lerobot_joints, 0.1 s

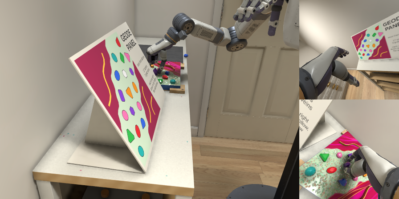R joints -17 42 18 122 31 -73 28, 432 -436 893, 4 2 -100, 95 -32 3, 9, tips 16 30 124, 16 63 126, 7 45 63, -10 43 56, -22 42 50. L joints 125 17 -97 143 -113 99 -53, 381 22 1162, 35 0 -94, -94 -2 -34, 96, tips 15 12 123, 21 -106 124, 4 -106 125, -13 -107 122, -28 -104 102. Torso joints 740. Base. Camera 832 470 1257, -34 -82 -45, -93 37 2
{"right_j1.pos": -16.9, "right_j2.pos": 41.7, "right_j3.pos": 18.5, "right_j4.pos": 122.2, "right_j5.pos": 30.7, "right_j6.pos": -73.5, "right_j7.pos": 28.1, "right_grip.pos": 9, "right_thumb_x.pos": 15.9, "right_thumb_y.pos": 30.3, "right_thumb_z.pos": 124.5, "right_index_x.pos": 16.1, "right_index_y.pos": 63.2, "right_index_z.pos": 125.8, "right_middle_x.pos": 6.8, "right_middle_y.pos": 44.8, "right_middle_z.pos": 62.8, "right_ring_x.pos": -10.0, "right_ring_y.pos": 43.5, "right_ring_z.pos": 55.6, "right_little_x.pos": -22.0, "right_little_y.pos": 42.1, "right_little_z.pos": 50.4, "left_j1.pos": 125.5, "left_j2.pos": 16.5, "left_j3.pos": -97.1, "left_j4.pos": 142.6, "left_j5.pos": -112.7, "left_j6.pos": 99.2, "left_j7.pos": -53.5, "left_grip.pos": 100, "left_thumb_x.pos": 15.0, "left_thumb_y.pos": 12.0, "left_thumb_z.pos": 123.1, "left_index_x.pos": 21.1, "left_index_y.pos": -105.7, "left_index_z.pos": 124.2, "left_middle_x.pos": 4.0, "left_middle_y.pos": -106.2, "left_middle_z.pos": 125.3, "left_ring_x.pos": -12.5, "left_ring_y.pos": -106.9, "left_ring_z.pos": 121.5, "left_little_x.pos": -28.2, "left_little_y.pos": -104.4, "left_little_z.pos": 102.2, "t1.pos": 739.9, "forward.pos": 0.0, "left.pos": 0.0, "turn_left.pos": 0.0}

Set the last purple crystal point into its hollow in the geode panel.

{"right_j1.pos": -16.5, "right_j2.pos": 42.4, "right_j3.pos": 19.2, "right_j4.pos": 123.1, "right_j5.pos": 31.6, "right_j6.pos": -74.9, "right_j7.pos": 28.4, "right_grip.pos": 16, "right_thumb_x.pos": 15.0, "right_thumb_y.pos": 25.2, "right_thumb_z.pos": 124.5, "right_index_x.pos": 15.0, "right_index_y.pos": 68.1, "right_index_z.pos": 125.9, "right_middle_x.pos": 6.8, "right_middle_y.pos": 41.8, "right_middle_z.pos": 66.8, "right_ring_x.pos": -10.0, "right_ring_y.pos": 39.5, "right_ring_z.pos": 59.6, "right_little_x.pos": -21.0, "right_little_y.pos": 40.0, "right_little_z.pos": 55.4, "left_j1.pos": 125.5, "left_j2.pos": 16.6, "left_j3.pos": -97.1, "left_j4.pos": 142.6, "left_j5.pos": -112.7, "left_j6.pos": 99.2, "left_j7.pos": -53.5, "left_grip.pos": 100, "left_thumb_x.pos": 15.0, "left_thumb_y.pos": 12.0, "left_thumb_z.pos": 123.1, "left_index_x.pos": 21.1, "left_index_y.pos": -105.6, "left_index_z.pos": 124.2, "left_middle_x.pos": 4.0, "left_middle_y.pos": -106.2, "left_middle_z.pos": 125.3, "left_ring_x.pos": -12.6, "left_ring_y.pos": -106.9, "left_ring_z.pos": 121.5, "left_little_x.pos": -28.2, "left_little_y.pos": -104.4, "left_little_z.pos": 102.2, "t1.pos": 739.9, "forward.pos": 0.0, "left.pos": 0.0, "turn_left.pos": 0.0}
